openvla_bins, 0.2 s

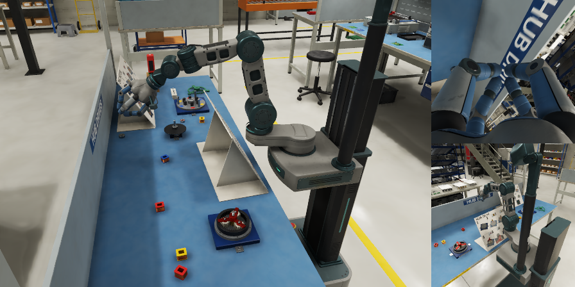R -358 -134 1257, -75 56 35, -64 -75 -19, 14, tips 0 -17 158, 16 0 157, 0 16 158, -16 0 158. Base. Camera 1656, 0 -85 -53

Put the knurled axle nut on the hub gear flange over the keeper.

109 121 161 138 135 131 22 128 128 128 128 128 128 128 128 128 128 128 128 128 128 128
